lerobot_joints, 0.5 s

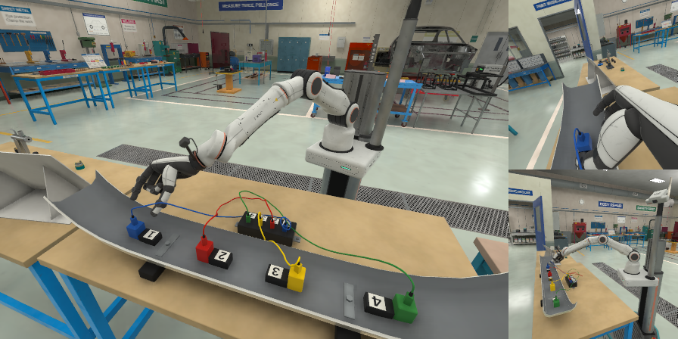R joints 10 57 59 118 -36 -22, 963 -250 143, 74 0 -68, 2 -100 1, 64, tips 21 7 176, 21 124 178, 9 62 105, -14 57 94, -31 56 85. Torso joints 564. Base. Camera 1200 372 580, -68 -55 -48, -63 77 2
{"j1.pos": 9.7, "j2.pos": 57.3, "j3.pos": 58.9, "j4.pos": 118.3, "j5.pos": -36.1, "j6.pos": -21.7, "grip.pos": 47, "thumb_x.pos": 21.3, "thumb_y.pos": 7.5, "thumb_z.pos": 176.4, "index_x.pos": 21.3, "index_y.pos": 123.7, "index_z.pos": 177.9, "middle_x.pos": 9.2, "middle_y.pos": 61.7, "middle_z.pos": 105.1, "ring_x.pos": -14.0, "ring_y.pos": 56.7, "ring_z.pos": 93.6, "little_x.pos": -30.6, "little_y.pos": 55.7, "little_z.pos": 84.6, "t1.pos": 563.7, "forward.pos": 0.0, "left.pos": 0.0, "turn_left.pos": 0.0}

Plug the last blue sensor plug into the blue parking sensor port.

{"j1.pos": 9.8, "j2.pos": 41.2, "j3.pos": 72.6, "j4.pos": 117.2, "j5.pos": -35.9, "j6.pos": -20.9, "grip.pos": 46, "thumb_x.pos": 21.3, "thumb_y.pos": 8.9, "thumb_z.pos": 176.4, "index_x.pos": 21.4, "index_y.pos": 123.9, "index_z.pos": 177.9, "middle_x.pos": 9.2, "middle_y.pos": 62.2, "middle_z.pos": 104.8, "ring_x.pos": -14.0, "ring_y.pos": 56.7, "ring_z.pos": 93.6, "little_x.pos": -30.4, "little_y.pos": 55.7, "little_z.pos": 84.7, "t1.pos": 563.6, "forward.pos": 0.0, "left.pos": 0.0, "turn_left.pos": 0.0}
